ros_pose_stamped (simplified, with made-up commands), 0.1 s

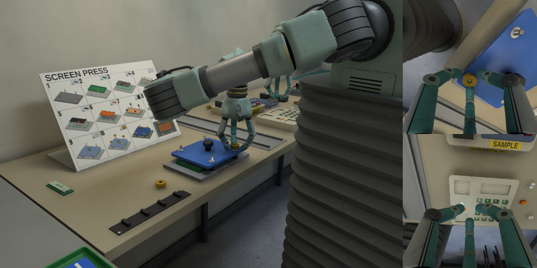R 542 -212 920, 0 0 -100, -24 -97 0, 25, tips 0 -20 147, 18 10 147, -18 10 146. L 359 181 859, 0 0 -100, 11 99 0, 35, tips 0 25 147, 22 -12 147, -22 -12 146. Base. Camera -328 826 1229, 75 -57 -34, -60 -80 0
right_pose: {position: {x: 0.5416, y: -0.2124, z: 0.9196}, orientation: {x: -0.993, y: 0.119, z: 0.000, w: 0.002}}
right_gripper: {position: 0.0251}
right_thumb: {thumb_x: 0.0000, thumb_y: -0.0204, thumb_z: 0.1467}
right_index: {index_x: 0.0182, index_y: 0.0104, index_z: 0.1471}
right_middle: {middle_x: -0.0178, middle_y: 0.0097, middle_z: 0.1465}
left_pose: {position: {x: 0.3589, y: 0.1810, z: 0.8593}, orientation: {x: 0.057, y: 0.998, z: -0.001, w: 0.000}}
left_gripper: {position: 0.0348}
left_thumb: {thumb_x: 0.0000, thumb_y: 0.0253, thumb_z: 0.1469}
left_index: {index_x: 0.0224, index_y: -0.0125, index_z: 0.1467}
left_middle: {middle_x: -0.0221, middle_y: -0.0124, middle_z: 0.1463}
base: {forward: 0.0000, left: 0.0000, turn_left: 0.000}

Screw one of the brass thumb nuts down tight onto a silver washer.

right_pose: {position: {x: 0.5418, y: -0.2125, z: 0.9195}, orientation: {x: -0.993, y: 0.119, z: 0.000, w: 0.003}}
right_gripper: {position: 0.0252}
right_thumb: {thumb_x: 0.0000, thumb_y: -0.0197, thumb_z: 0.1466}
right_index: {index_x: 0.0179, index_y: 0.0098, index_z: 0.1471}
right_middle: {middle_x: -0.0179, middle_y: 0.0095, middle_z: 0.1465}
left_pose: {position: {x: 0.3592, y: 0.1810, z: 0.8591}, orientation: {x: -0.159, y: 0.987, z: -0.001, w: 0.000}}
left_gripper: {position: 0.0349}
left_index: {index_x: 0.0224, index_y: -0.0126, index_z: 0.1466}
left_middle: {middle_x: -0.0221, middle_y: -0.0125, middle_z: 0.1462}
base: {forward: -0.0001, left: 0.0001, turn_left: 0.000}
